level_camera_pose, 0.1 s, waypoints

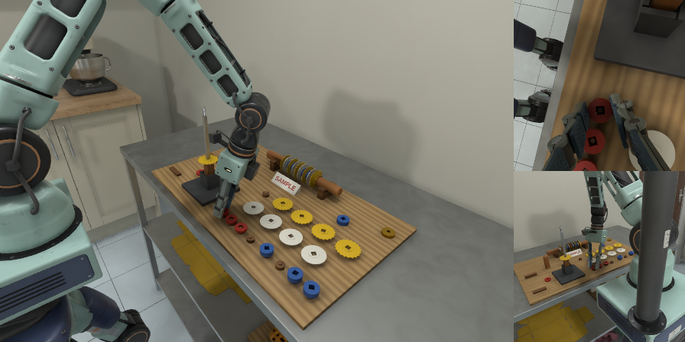R -85 465 617, -28 95 12, 40 0 92, 30. Base. Camera 510, 0 50 86, 100 -1 0
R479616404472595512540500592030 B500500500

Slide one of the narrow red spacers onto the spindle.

R478616404472595512538500592020
